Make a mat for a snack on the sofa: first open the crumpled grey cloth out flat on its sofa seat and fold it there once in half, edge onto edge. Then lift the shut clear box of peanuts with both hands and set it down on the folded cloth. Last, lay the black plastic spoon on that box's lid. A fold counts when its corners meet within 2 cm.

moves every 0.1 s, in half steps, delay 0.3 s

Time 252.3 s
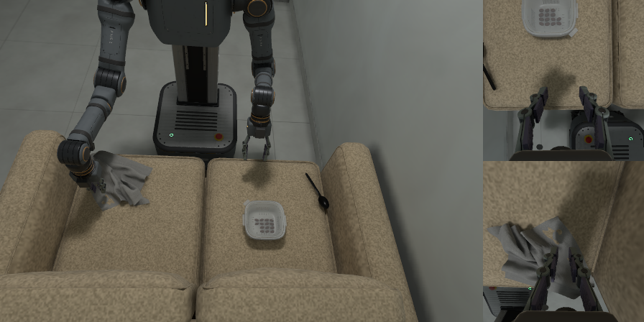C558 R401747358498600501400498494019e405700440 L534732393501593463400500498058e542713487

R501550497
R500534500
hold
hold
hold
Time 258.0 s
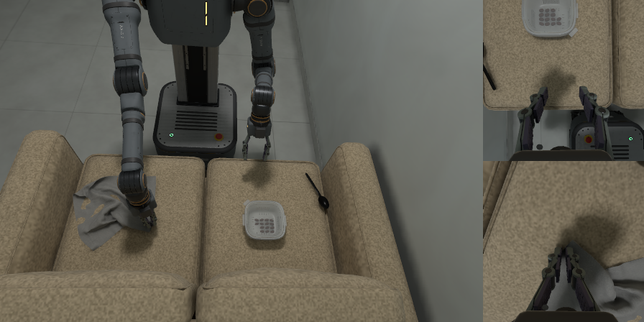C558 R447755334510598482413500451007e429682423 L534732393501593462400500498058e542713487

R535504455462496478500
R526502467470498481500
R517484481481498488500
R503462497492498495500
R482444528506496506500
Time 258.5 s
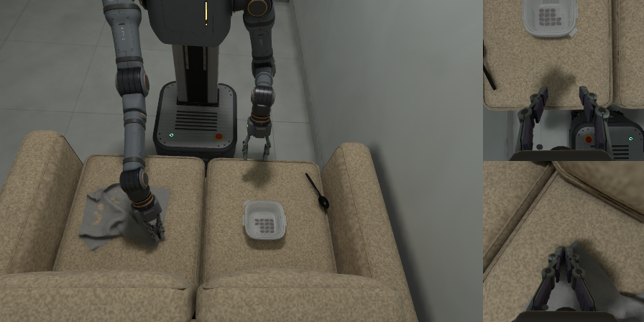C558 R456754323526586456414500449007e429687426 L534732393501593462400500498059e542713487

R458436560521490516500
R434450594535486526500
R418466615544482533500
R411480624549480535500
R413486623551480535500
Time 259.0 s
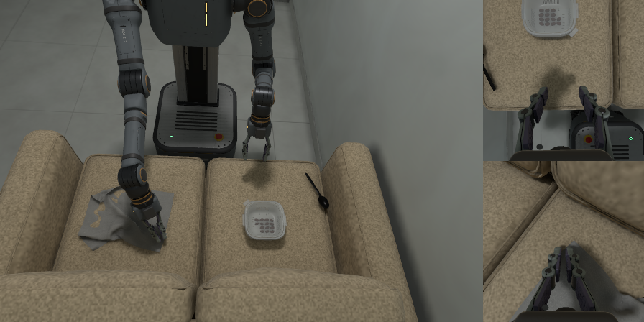C558 R456749324529584454416500446007e429691430 L534732393501593463400500498059e543713487

R426488607545484531500
R441490585537488525500
R463492556
R477496532514496510500
hold
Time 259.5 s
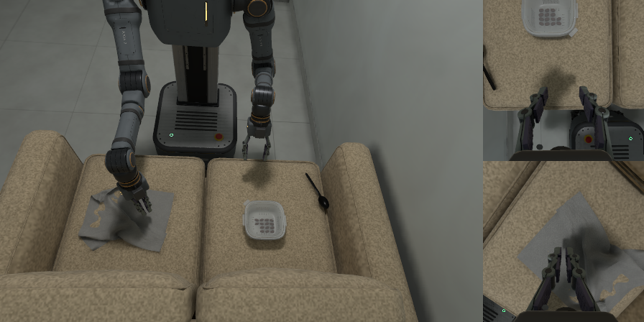C558 R441744345514597482423499437007e427697436 L534732393501593463400500498058e542713487

hold
hold
hold
R509500507498490494507
R519502512495478487500
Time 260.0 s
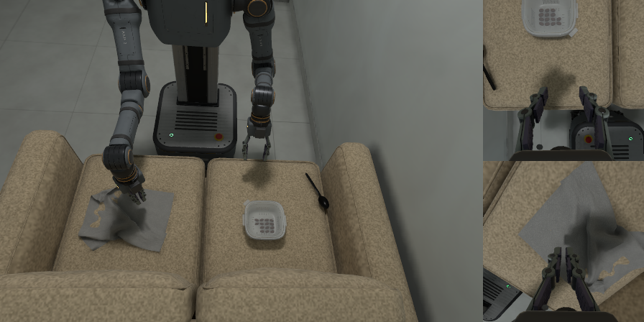C558 R437743351508599492425501434007e427697436 L534732393501593463400500498058e542713487

R535504521490464478500
R546506526487454471500
R554508532486446467500
R557508535485442463500
R555510535485440463500
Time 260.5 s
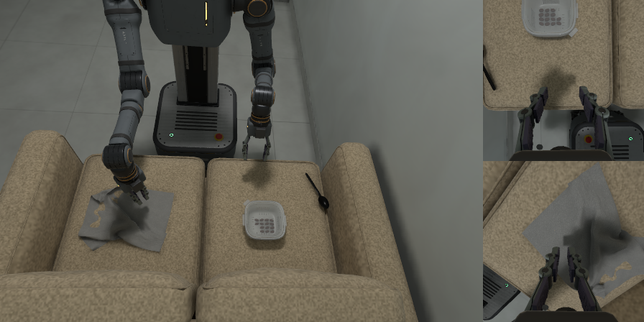C558 R439744353513599491430503428014e426699438 L534732393501593463400500498058e542713487

R553514534487442464500
R544524527489454470500
R533538522492468477500
R520548514495482487500
R509552512497490492500
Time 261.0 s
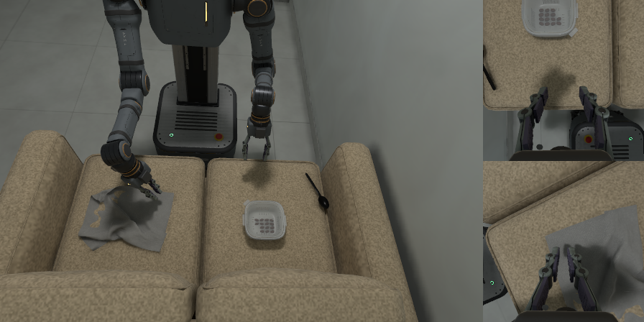C558 R449746358537592492462507408014e424703444 L534732393501593463400500498058e543713487

R497540527496492495500
R487524547492492496500
R481510571489490493500
R476502587487488492500
R471500598488486491500
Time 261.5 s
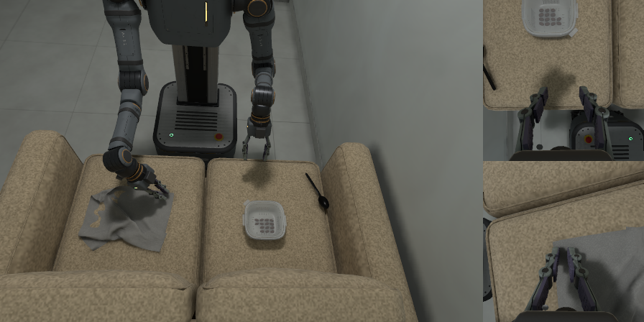C558 R453754361547588495477507403014e423704446 L534732393501593463400500498058e542713487

R469500603491484493500
R469500603496484495500
R469500603499484498500
R473500591500486500500
R478496576500488500500
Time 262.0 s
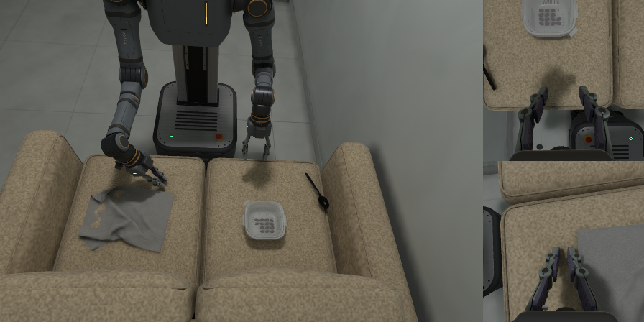C558 R449755377552585492484500401014e418712462 L534732393501593463400500498059e543713487

R484478550
R487460528503496501500
R477444500505506507500
R461440480507516514500
R437450461508530523500
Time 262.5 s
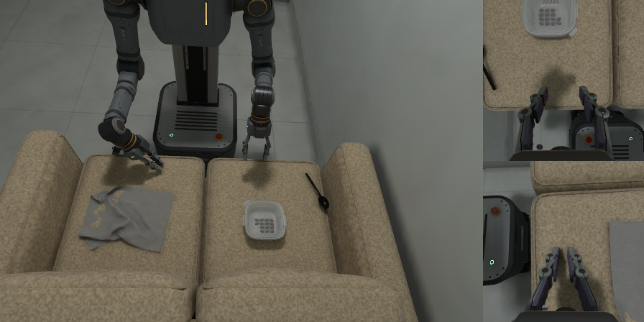C558 R444755393553585495493499400014e412714476 L534732393501593463400500498059e542713487

R418464449509538531500
R404478441511544536500
R398484437512546538500
R397486437512548540500
R397486437512548540500
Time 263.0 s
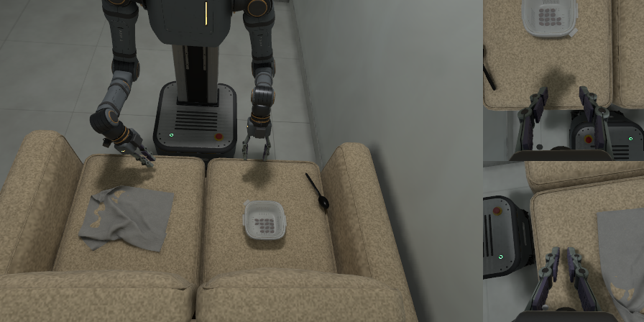C558 R436746389544590493482502402014e408714472 L534732393501593462400500498058e542713487

R399486439512548540500
R405488443511544536500
R421490452509536531500
R440490464507528525500
R463494479
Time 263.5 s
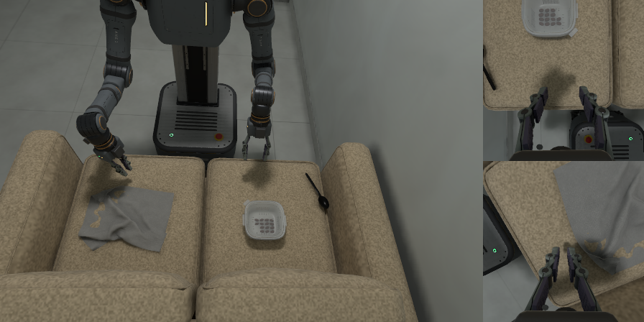C558 R418743378519598492453502412014e405710460 L534732393501593462400500498059e542713487

R481496490502510510500
hold
R497498499
hold
hold
